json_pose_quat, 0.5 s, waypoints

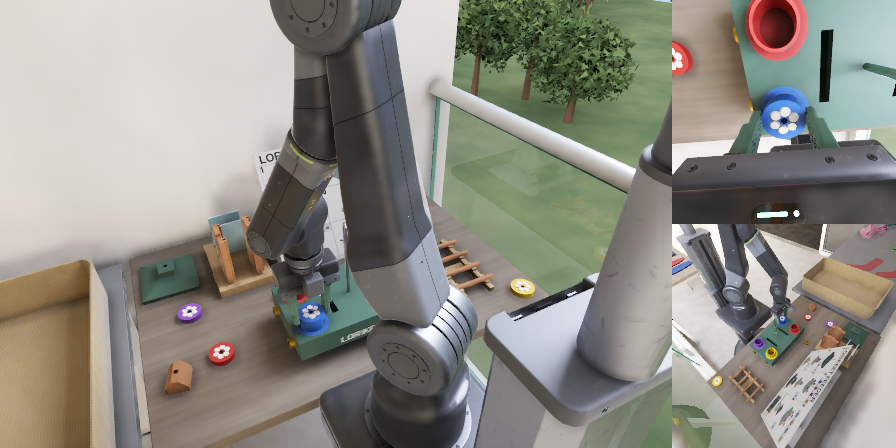R 304 80 110, 0 0 -100, 0 -100 0, 50. Base. Camera -294 258 738, 76 -31 -57, -41 -91 -6
{"arm": {"position": [0.304, 0.080, 0.110], "rotation": [0.001, -1.000, 0.001, 0.000], "gripper": 0.050}, "base": [0.000, 0.000, 0.000]}

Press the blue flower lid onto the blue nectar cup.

{"arm": {"position": [0.304, 0.081, 0.110], "gripper": 0.064}}
